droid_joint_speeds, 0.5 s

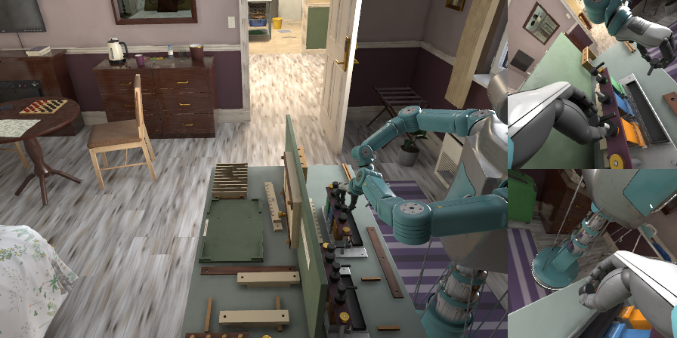R joints 73 46 -96 91 111 -72 -100, 369 -210 97, 3 -4 -100, -71 70 -5, 22, tips 15 27 124, 21 63 125, 4 64 126. L joints 84 23 -96 95 62 -48 30, 486 -12 193, 2 1 -100, -62 79 0, 32, tips 15 -23 124, 21 -70 125, 4 -70 125. Torso joints 416. Base. Camera 520 1109 1050, 24 -81 -54, -96 -28 -2

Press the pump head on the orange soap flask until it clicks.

[0.00, 0.00, 0.00, 0.00, 0.00, 0.00, 0.00, 0.93, 0.000, 0.000, 0.000, 0.000, 0.000, 0.000, 0.000, 0.000, 0.000, 0.05, 0.01, 0.03, 0.03, 0.06, -0.05, -0.01, 0.67, 0.000, 0.000, 0.000, 0.000, 0.000, 0.000, 0.000, 0.000, 0.000, 0.000, 0.000, 0.000, 0.000]
